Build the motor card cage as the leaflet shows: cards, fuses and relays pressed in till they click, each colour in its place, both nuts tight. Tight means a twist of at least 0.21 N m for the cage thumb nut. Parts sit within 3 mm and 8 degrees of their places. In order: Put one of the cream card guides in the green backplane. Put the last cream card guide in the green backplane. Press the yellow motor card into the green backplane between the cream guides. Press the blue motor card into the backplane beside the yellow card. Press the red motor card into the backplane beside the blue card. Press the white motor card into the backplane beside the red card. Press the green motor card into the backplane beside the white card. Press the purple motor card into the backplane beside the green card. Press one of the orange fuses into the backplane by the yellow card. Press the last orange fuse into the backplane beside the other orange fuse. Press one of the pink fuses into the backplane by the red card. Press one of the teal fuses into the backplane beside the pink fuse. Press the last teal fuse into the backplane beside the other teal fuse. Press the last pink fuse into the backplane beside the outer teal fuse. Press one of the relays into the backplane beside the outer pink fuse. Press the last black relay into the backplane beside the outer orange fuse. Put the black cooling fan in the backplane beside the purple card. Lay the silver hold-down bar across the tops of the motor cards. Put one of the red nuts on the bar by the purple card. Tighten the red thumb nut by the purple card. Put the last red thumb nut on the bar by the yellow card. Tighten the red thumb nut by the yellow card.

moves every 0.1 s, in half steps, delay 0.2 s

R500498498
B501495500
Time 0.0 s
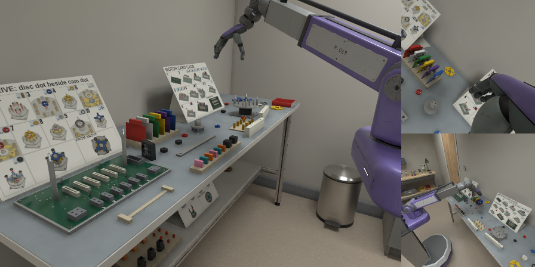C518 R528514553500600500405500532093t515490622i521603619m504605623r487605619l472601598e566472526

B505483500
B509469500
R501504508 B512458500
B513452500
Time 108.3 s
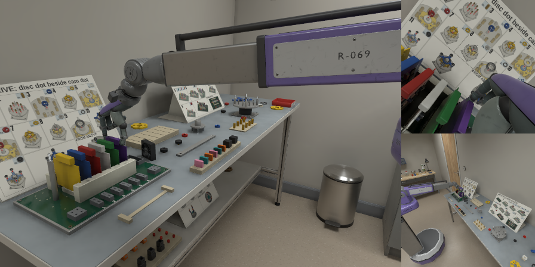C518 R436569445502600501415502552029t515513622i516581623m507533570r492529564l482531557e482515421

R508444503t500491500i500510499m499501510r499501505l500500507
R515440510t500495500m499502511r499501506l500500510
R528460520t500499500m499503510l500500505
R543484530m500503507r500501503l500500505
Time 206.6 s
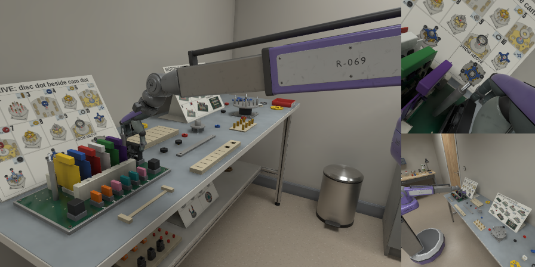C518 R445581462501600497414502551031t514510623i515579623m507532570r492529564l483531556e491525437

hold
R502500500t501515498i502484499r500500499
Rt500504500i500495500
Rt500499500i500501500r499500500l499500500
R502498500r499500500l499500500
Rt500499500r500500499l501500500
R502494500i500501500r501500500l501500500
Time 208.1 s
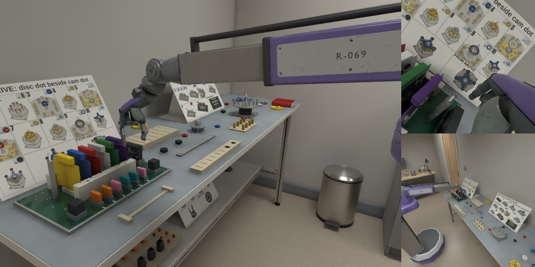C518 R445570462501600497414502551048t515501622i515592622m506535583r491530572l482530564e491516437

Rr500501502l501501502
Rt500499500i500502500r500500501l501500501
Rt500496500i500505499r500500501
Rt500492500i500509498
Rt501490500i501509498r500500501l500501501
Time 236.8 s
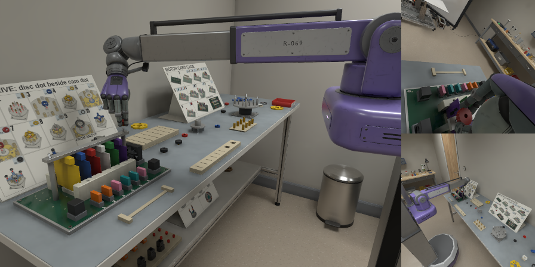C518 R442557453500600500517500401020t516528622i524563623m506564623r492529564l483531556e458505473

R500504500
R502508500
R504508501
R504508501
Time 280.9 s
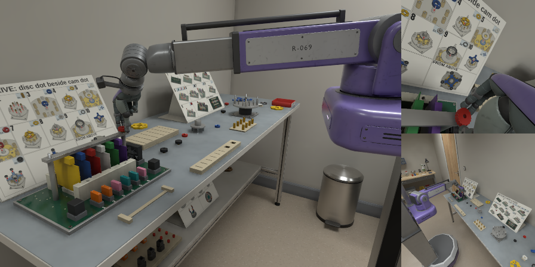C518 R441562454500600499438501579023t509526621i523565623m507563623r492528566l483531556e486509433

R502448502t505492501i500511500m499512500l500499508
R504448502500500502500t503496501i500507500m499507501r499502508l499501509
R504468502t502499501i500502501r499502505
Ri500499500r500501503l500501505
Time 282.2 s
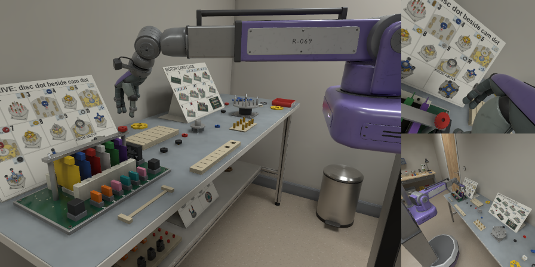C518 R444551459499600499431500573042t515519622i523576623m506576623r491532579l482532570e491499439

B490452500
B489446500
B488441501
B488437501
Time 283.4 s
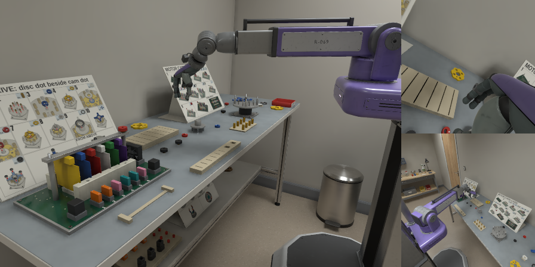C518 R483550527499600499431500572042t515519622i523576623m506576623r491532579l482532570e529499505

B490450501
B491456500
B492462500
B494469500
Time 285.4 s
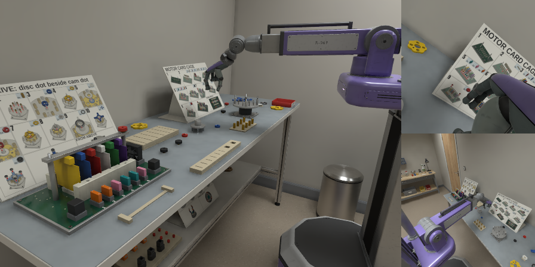C518 R518552589500600499418501557042t515519622i523576623m506576623r491532579l482532570e567501569

R548504613502480500500
R545504617500480500500
R542504616500480500500
R536504615502480500500
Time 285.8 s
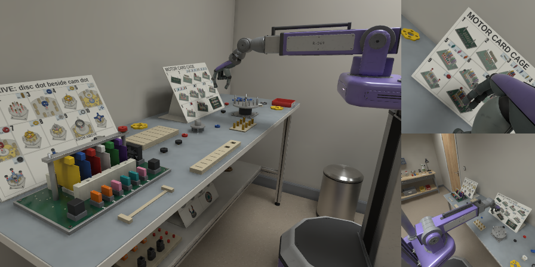C518 R527553611500600499411500545042t515519622i523576623m506576623r491532579l482532570e574501586

R533504617502480500500
R531504619502482498500
R527504618502482498500
R525504620502480500500
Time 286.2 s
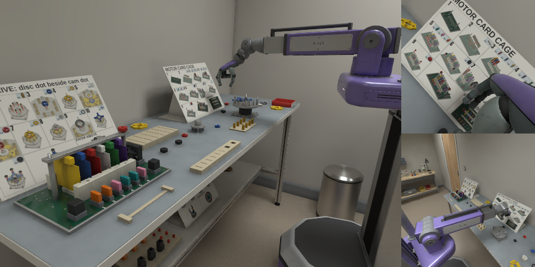C518 R535554637500600499405500531042t515519622i523576623m506576623r491532579l482532570e581503612

R523504620502482500500
R519504619500482500500
R517506619500482500500
R514516607502484500500
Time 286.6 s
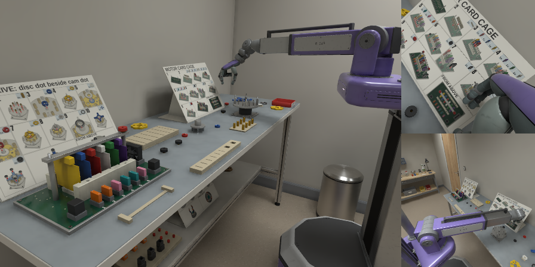C518 R540556663500600500401500517042t515519622i523576623m506576623r491532579l482532570e583504639

R512534594502486500500
R511562574502490500500
R507584555502492500500
R506594533
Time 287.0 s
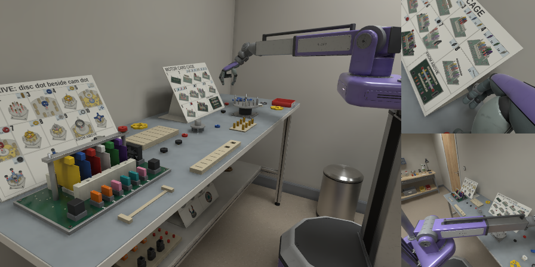C518 R542562686500600499400500505042t515519622i523576623m506576623r491532579l482532570e584508665

R504588517500498500500
R503568506
R502548502
R500524498502500500500
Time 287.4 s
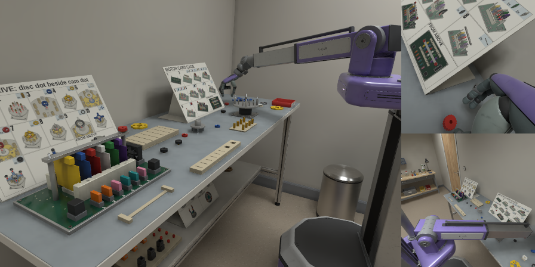C518 R543582692500600499400500501042t515519622i523576623m506576623r491532579l482532570e584525675

hold
hold
hold
hold
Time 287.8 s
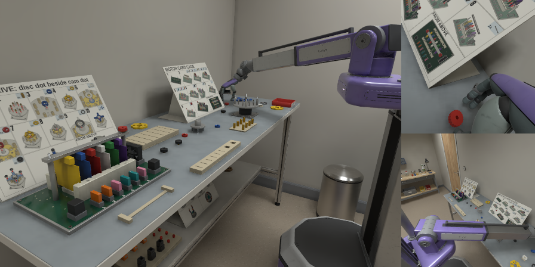C518 R543586693500600500400500501042t515519622i523576623m506576623r491532579l482532570e584531675

hold
R501496496
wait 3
R500510498t500504500i500497500m500496500
R501522496t500505500i500496500m500494500
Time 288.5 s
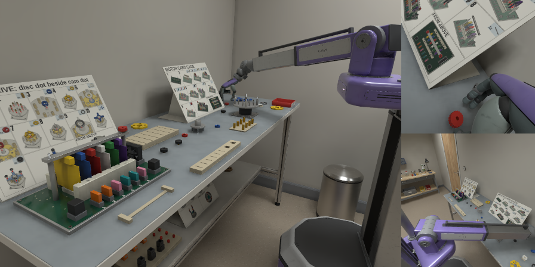C518 R543586692500600500400500501042t515519622i523576623m506576623r491532579l482532570e584531674

R501526496t500505500i500495500m500494500
R500522498t500505500i500496500m500494500
R500516498t500505500i500496500m500494500
R500510498t500505500i500496500m500494500
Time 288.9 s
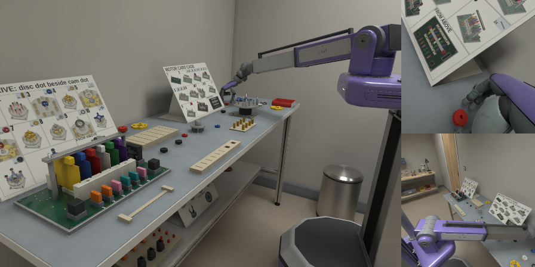C518 R543591692500600500400500501032t515523622i523571623m506570623r491532579l482532570e584535674

Rt500505500i500495500m500494500
Rt500500499i500495500m500499500
Ri500495500
Rt500504499i500499500m500497499
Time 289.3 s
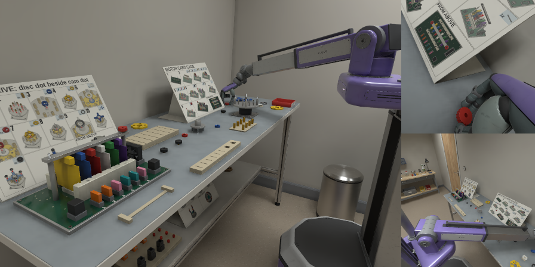C518 R543593692500600500400500501023t515527622i523567623m506565624r491532579l482532570e584537674

Rt501510498i500498499m500494498r500499497l501500499
Rt501513497i499497499m500493498r500499496l501499496
Ri499496499r500499496l502499496
Rr500499496l502499496
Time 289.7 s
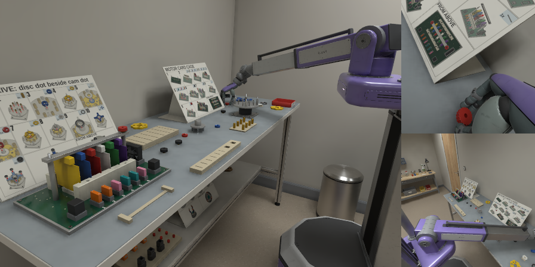C518 R543593692500600500400500501021t515528622i524565623m506564623r491531578l482532569e584537674

Rr500499496l502500496
R502496500r500499496l501499496
R502476498r500499496l501499496
R500452498t501510497r500499496l500499496
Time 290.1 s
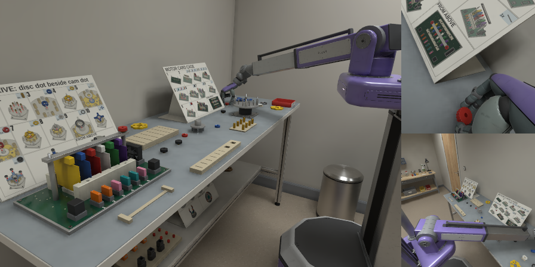C518 R543593692500600500400500501021t515528622i523565623m507564623r491530574l484531564e584537674

R501422494500498500500r500499496
R500402488500494500500r500499496
R497394473500488500500t501511497i499495499m499493497r500500496l500501499
R497402457500480500500t501512497i499494499m499492497r500500496
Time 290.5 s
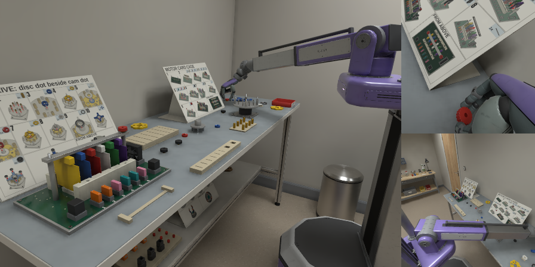C518 R543584691500600500400500501021t515528622i524565623m507564624r492529569l484530559e584528674

R496428441500472500500t501514496l500501499
R492458424498466500500i499493499m500492497r500500497
R486474403498454500500r500500497
R482480387498444500500m500491497
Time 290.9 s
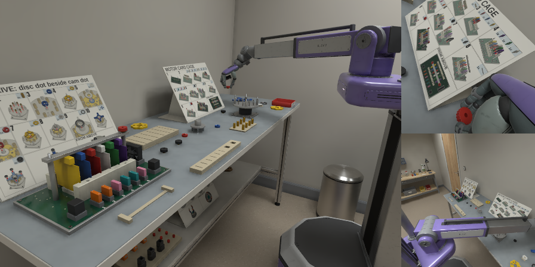C518 R542563681500600501401500483020t515529622i523565623m506564623r492528566l483531557e582509666

R473482378498438500500
R467482377498436500500
R459480378498434500500
R451480383498432500500
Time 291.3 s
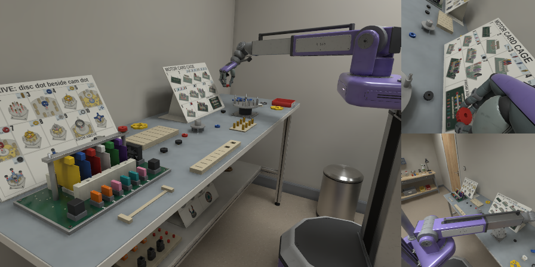C518 R538559660500600501414500450020t515528622i523564623m506563623r492528565l483531556e575507657

R442482388498432500500
R433482395498432500500
R430480402498434500500
R431482412498438500500
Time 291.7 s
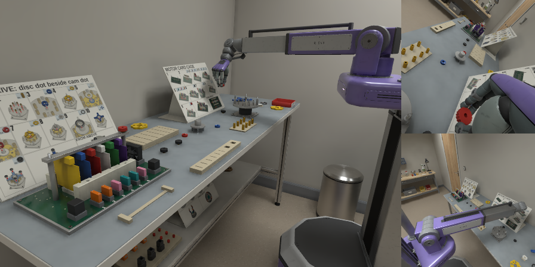C518 R527555635500600501448501414020t515528622i523564623m506563623r492528564l483531556e557503642

R442486430498450500500
R458488448498464500500
R479492473498482500500
Rt500514496
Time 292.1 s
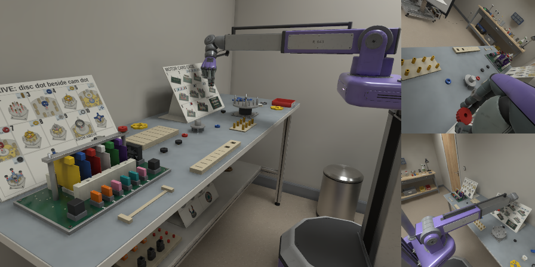C518 R513551616500600500491500400020t515528622i523564623m506563623r492528564l483531556e533500629

Rt499512497i500496499m500493497
Rt499510497i500497499m500494497
hold
Rt501511497
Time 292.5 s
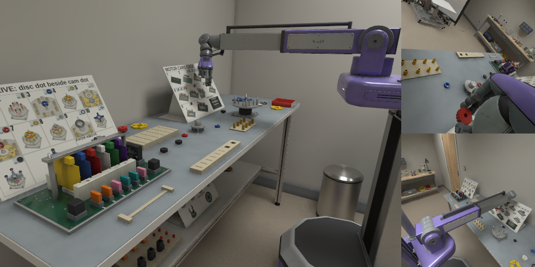C518 R510550612500600500499500400020t514528622i524564623m506563623r492528564l483531556e528500627

hold
hold
R504500501
hold
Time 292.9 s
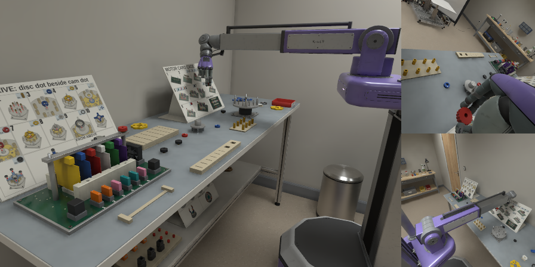C518 R510550612500600500499500400021t514528622i524564623m506564623r492528564l483531556e528500627

R502498500t501512497i499495499
Rm500493498
Rm500492497 B500501500
B500504500
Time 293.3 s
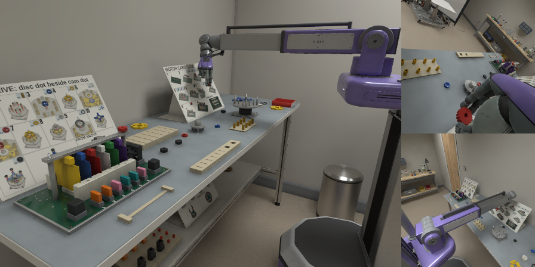C518 R510551613500600500499500400021t515528622i524564623m506564623r492528564l483531556e528500627

B501509500
B502515500
B503520500
B503524500
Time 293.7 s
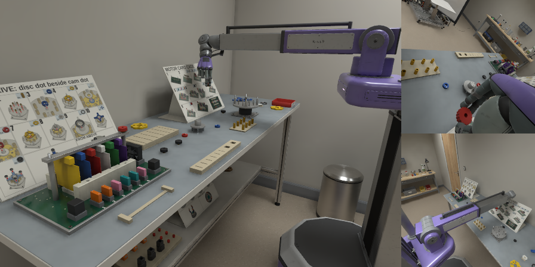C518 R509551610500600499499499400021t515528622i524564623m507564623r492528564l483531556e527500625

B503529500
B504534500
B505538500
B505542500
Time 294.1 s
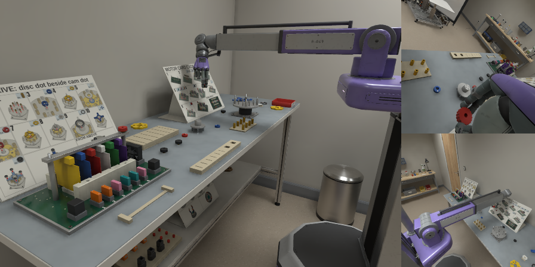C518 R504551600500600499499499400021t515528622i524564623m507564623r492528564l483531556e522500615

B505546500
B506551500
Rt502512496 B507555500
B507558500
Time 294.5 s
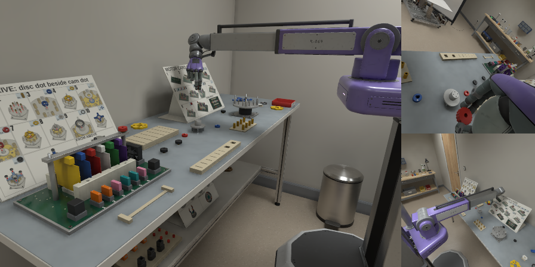C518 R496551582500600499499499400021t515528622i524564623m507564623r492528564l483531556e515500599

B507560500
B507563500
B508566500
B508567500
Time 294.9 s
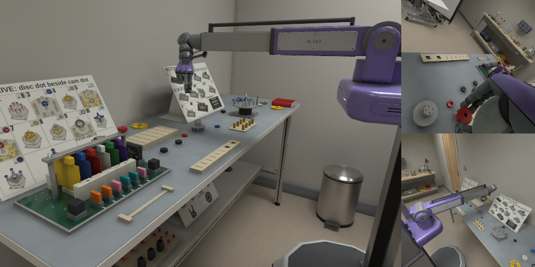C518 R485551558500600499499499400021t516528622i524564623m507563623r492528564l483531556e504500576

B508569500
B508570500
B509572500
B509572500
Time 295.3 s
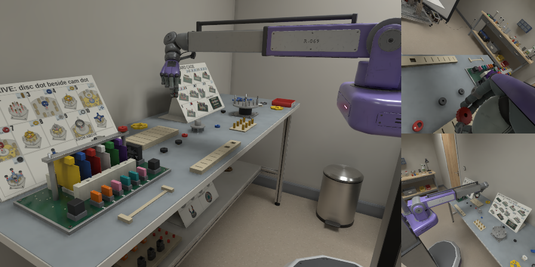C518 R470551527500600500499500400021t516528622i524564623m507563623r492528564l483531556e488500541

B508573500
B508573500
B509573500
B509573500
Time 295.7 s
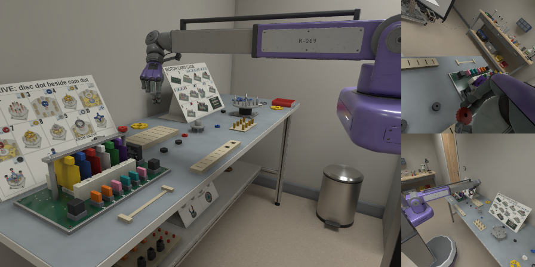C518 R458551501500600500499500400021t516528622i524564623m507563623r492528564l483531556e478500519

B508572500
B508569500
B508568500
B508567500
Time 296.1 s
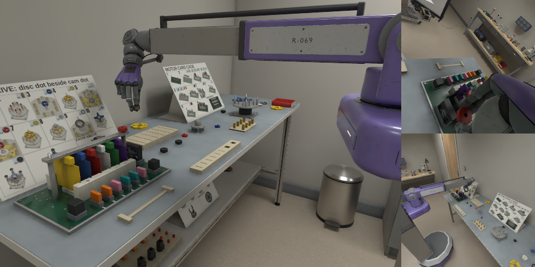C518 R445551472500600500499500400021t516528622i524564623m507563623r492528564l483531556e464500490

B508564500
B507562500
B507559500
B507554500
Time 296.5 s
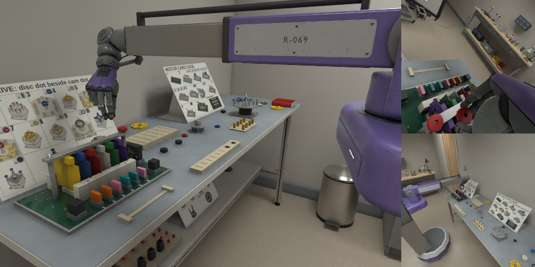C518 R432551446500600500499500400021t516528622i524564623m507563623r492528564l483531556e451500463

B506551500
B505548500
B505544500
B505540500
